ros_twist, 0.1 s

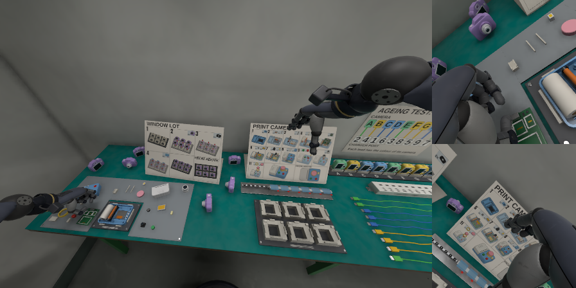R 451 -307 387, 0 0 -100, 100 0 0, 96, tips 15 -12 123, 21 106 124, 4 106 125, -13 107 122, -28 104 102. L 498 507 43, -2 -9 -100, -97 24 0, 8, tips 17 -30 107, 18 -62 107, 6 -43 73, -10 -40 66, -21 -39 59. Base. Camera 135 -9 657, 76 -8 -65, -11 -99 0

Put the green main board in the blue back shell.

right_twist: {linear: {x: 0.000, y: 0.000, z: 0.000}, angular: {x: 0.00, y: 0.00, z: 0.00}}
right_gripper: {position: 0.096}
right_thumb: {thumb_x: 0.000, thumb_y: 0.000, thumb_z: 0.000}
right_index: {index_x: 0.000, index_y: 0.000, index_z: 0.000}
right_middle: {middle_x: 0.000, middle_y: 0.000, middle_z: 0.000}
right_ring: {ring_x: 0.000, ring_y: 0.000, ring_z: 0.000}
right_little: {little_x: 0.000, little_y: 0.000, little_z: 0.000}
left_twist: {linear: {x: 0.000, y: 0.000, z: 0.000}, angular: {x: 0.00, y: 0.00, z: 0.00}}
left_gripper: {position: 0.007}
left_thumb: {thumb_x: 0.000, thumb_y: -0.002, thumb_z: -0.013}
left_index: {index_x: 0.000, index_y: 0.000, index_z: 0.000}
left_middle: {middle_x: 0.000, middle_y: 0.000, middle_z: 0.000}
left_ring: {ring_x: 0.000, ring_y: 0.000, ring_z: 0.000}
left_little: {little_x: 0.000, little_y: 0.000, little_z: 0.000}
cmd_vel: {linear: {x: 0.000, y: 0.000}, angular: {z: 0.00}}
